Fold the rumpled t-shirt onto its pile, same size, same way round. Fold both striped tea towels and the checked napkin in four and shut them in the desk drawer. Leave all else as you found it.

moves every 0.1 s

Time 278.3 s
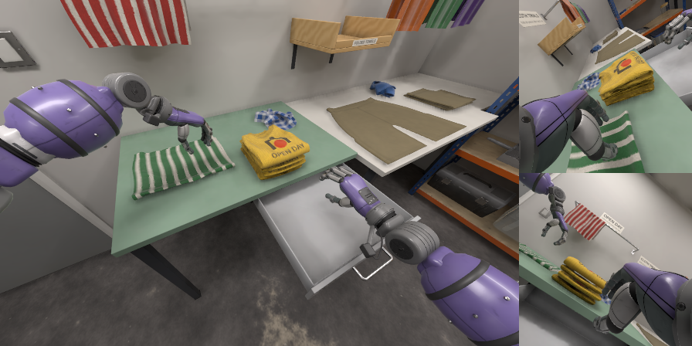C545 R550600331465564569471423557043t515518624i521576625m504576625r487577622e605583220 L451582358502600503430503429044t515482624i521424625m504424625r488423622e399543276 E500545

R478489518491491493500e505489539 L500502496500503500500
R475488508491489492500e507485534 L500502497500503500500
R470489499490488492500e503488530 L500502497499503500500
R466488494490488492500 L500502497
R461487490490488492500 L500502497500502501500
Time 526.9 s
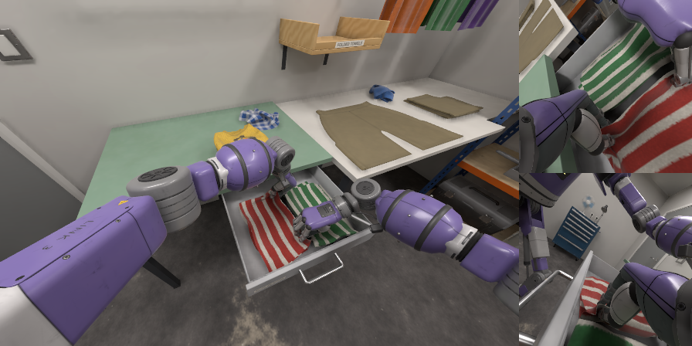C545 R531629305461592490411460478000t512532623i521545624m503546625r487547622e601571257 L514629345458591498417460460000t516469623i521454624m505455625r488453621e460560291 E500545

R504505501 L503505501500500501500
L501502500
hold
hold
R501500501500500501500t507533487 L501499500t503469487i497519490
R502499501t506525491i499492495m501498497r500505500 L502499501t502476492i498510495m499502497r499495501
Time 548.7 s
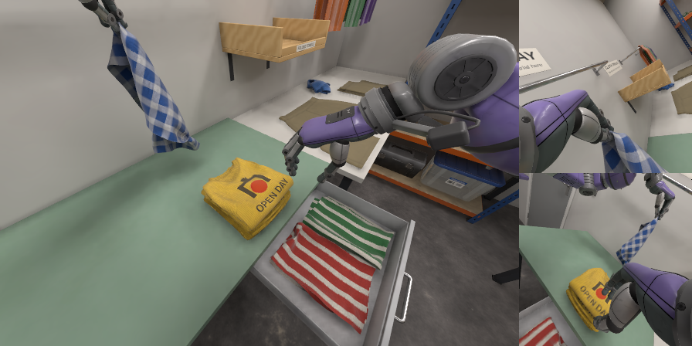C545 R523561307492600503406492534041t515519624i521575625m504575625r487576621e610538264 L429507358507585553489553416000t514460626i522451625m504452626r487453622e388527265 E500545

hold
hold
hold
hold
hold
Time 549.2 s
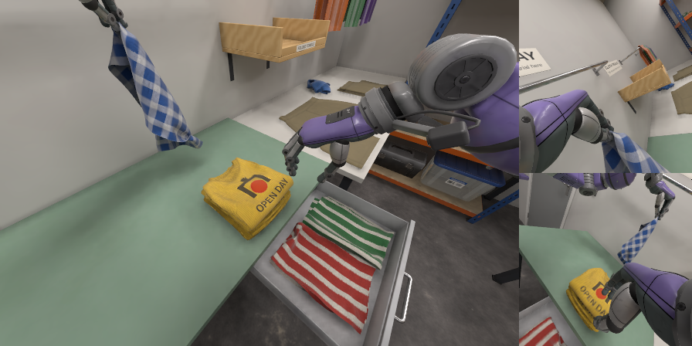C545 R523561307492600503406492534041t515519624i521575625m504575625r487576621e610538264 L429507358507585552489553416000t514460626i522451625m504452626r487453622e388527265 E500545

hold
hold
hold
hold
hold
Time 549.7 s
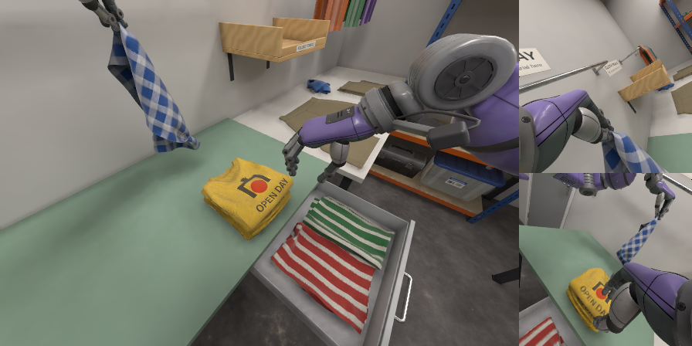C545 R523561307492600503406492534041t515519624i521575625m504575625r487576621e610538264 L429507358507585552489553416000t514460626i522451625m504452626r487453622e388527265 E500545

hold
hold
hold
hold
hold
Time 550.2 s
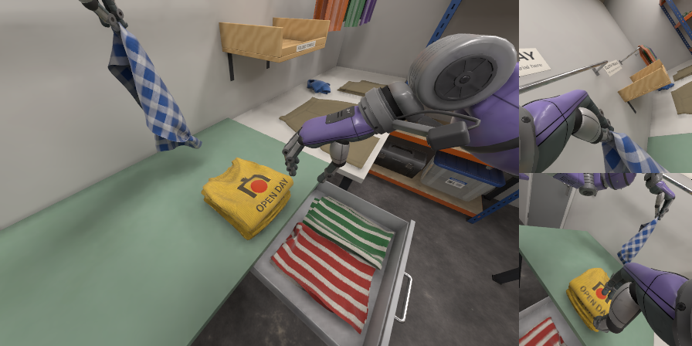C545 R523561307492600503406492534041t515519624i521575625m504575625r487576621e610538264 L429507358507585552489553416000t514460626i522451625m504452626r487453622e388527265 E500545

hold
hold
hold
hold
hold
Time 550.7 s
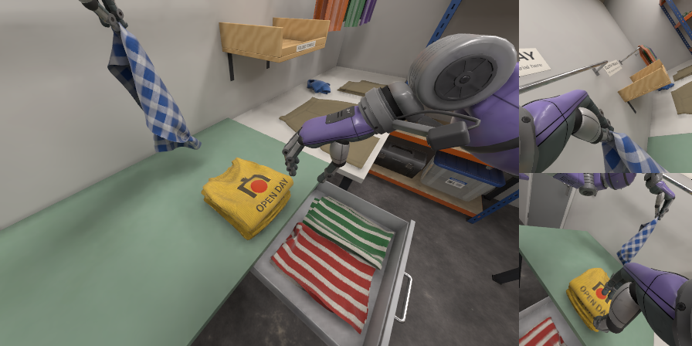C545 R523561307492600503406492534041t515519624i521575625m504575625r487576621e610538264 L429507358507585552489553416000t514460626i522451625m504452626r487453622e388527265 E500545

hold
hold
hold
R506500499500502500500 L498501494500499500500
R512500498500505500500 L497502486499497500500
R520500496501508501500 L495503477498496500500
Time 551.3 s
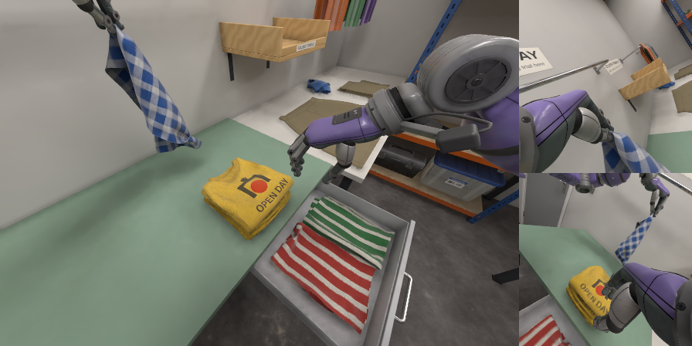C545 R525561306492600503407492537041t515519624i521575625m504575625r487576621e612538262 L429508355506585552490552415000t514460626i522451625m504452626r487453622e387527263 E500545

R525501495501510501500 L494503471497495500500
R528501494501510501500 L493504468497494500500
R528501494500510501500 L493505468496493500500e489497481
R527501495500511501500 L493505469496494500500e490495480
R527501495501511501500 L493504469496494500500
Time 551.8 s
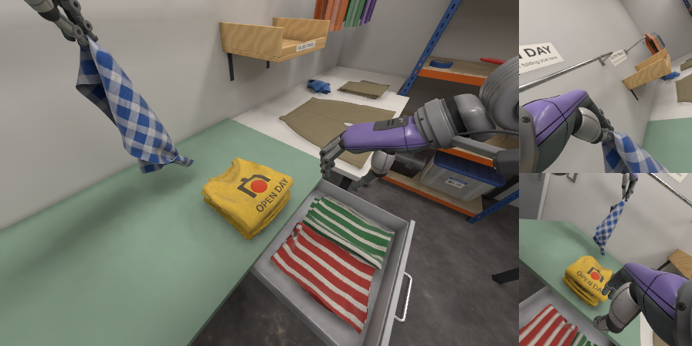C545 R539561304491599506416489553041t515519624i521575625m504575625r487576621e621535245 L425510339501588548500548412000t514460626i522450625m504452626r487453622e381526254 E500545

R528501495501511501500 L493505468496494500500
R528502494500511501500 L493505468496494500500
R528501495500511501500 L493504468497494500500
R527501495501510501500 L493504470497494500500
R522501496501508500500 L495503476497495500500
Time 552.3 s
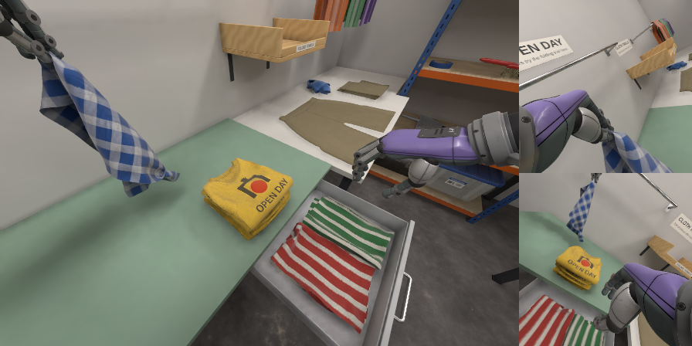C545 R555562301490599510430486570041t515519624i521575625m504575625r487576621e625529226 L421513320495590542511543410000t514460626i522450625m504452626r487453622e376525243 E500545

R516501497500506500500 L496502482497496500500
R508500498 L498502491
R503500499500501500500
hold
hold
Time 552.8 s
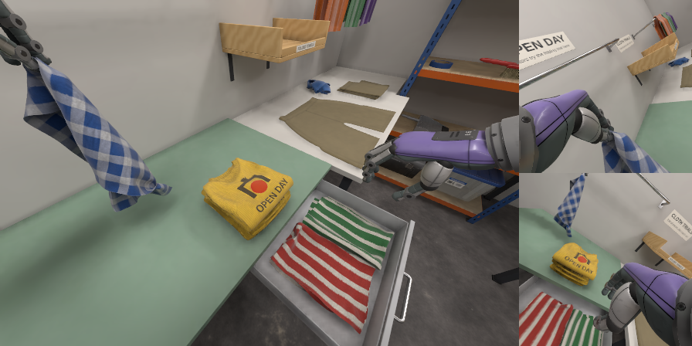C545 R558562300491599510433486572041t515519624i521575625m504575625r487576621e625526221 L420514317494591540513541410000t514460626i522450626m504452626r487453622e376525241 E500545

hold
hold
hold
hold
L501500501 B500500501
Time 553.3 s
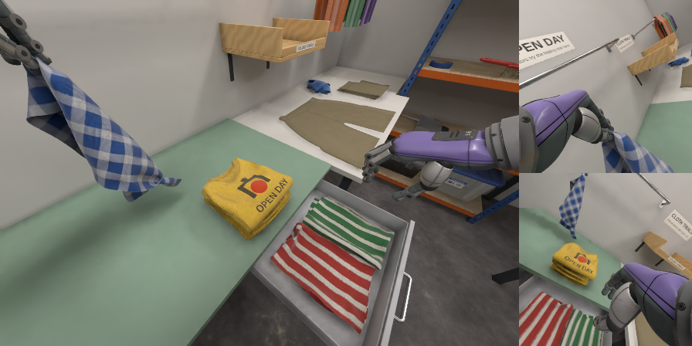C545 R558562300491599510432486572041t515519624i521575625m504575625r487576621e625526221 L420514317494591540513541410000t514460626i522450626m504452626r487453622e376525241 E500545

L502500502 B499500502
L502500502 B499499503
R500500500 L503499503500501500500 B499499504
L504499504 B499500506
L505500506500501500500 B499500507
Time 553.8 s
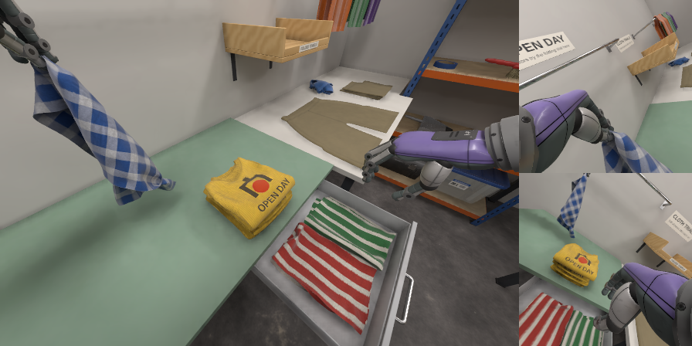C545 R558562300491599510432486572041t515519624i521575625m504575625r487576621e625526221 L421514319495591540512541409000t514460626i522450626m504452626r487453622e376525243 E500545

L505501506500502500500 B498499508
L507501507500502500500 B498499509
L509500507500502500500 B498499510
L509500508500502500500 B498499511
L509500510500503500500 B497499512
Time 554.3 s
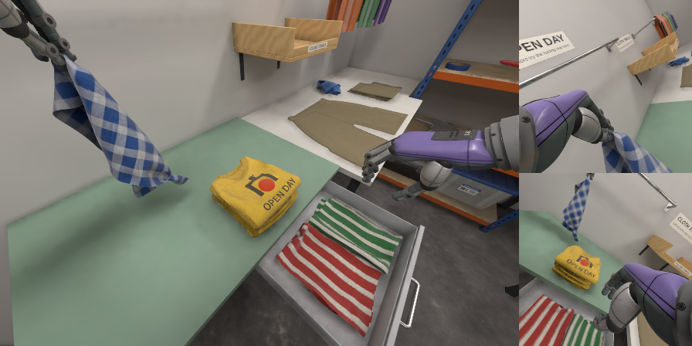C545 R558562300491599510432486572041t515519624i521575625m504575625r487576621e625526220 L426514323496591540508540409000t514460626i522450626m504452626r487453622e378525248 E500545

L510499510501503500500 B497499513
L511500510501503500500 B497499514
L512500511500503500500e505498512 B496498515
L513500512500503500500e506497513 B496498516
L515499512500503500500e506498514 B496498517
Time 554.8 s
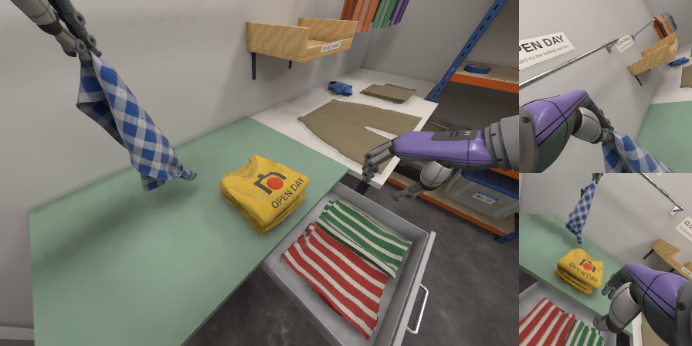C545 R558562300491599510432486572041t515519624i521575625m504575625r487576621e625526220 L432514328498591541503541409000t514460626i522450626m504452626r487453622e381525255 E500545

L515500512500504500500 B496499519
L515500513500504500500 B496499520
L516501513500504500500 B496498520
L517500513500504500500 B496498520
L519500514501504500500 B495498521
